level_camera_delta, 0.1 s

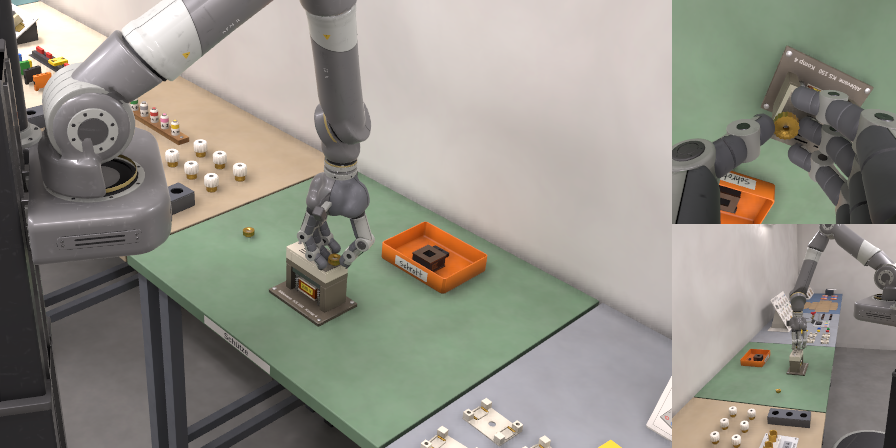R 43 993 1522, 0 100 0, -90 0 44, 20, tips 0 -21 175, 30 15 177, 0 23 179, -30 16 176. Base. Camera 1123, 2 52 85, 100 -4 0

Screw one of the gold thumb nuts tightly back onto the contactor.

R499500500500558500485t500507498i500499500m500491498r500499500 B500500500
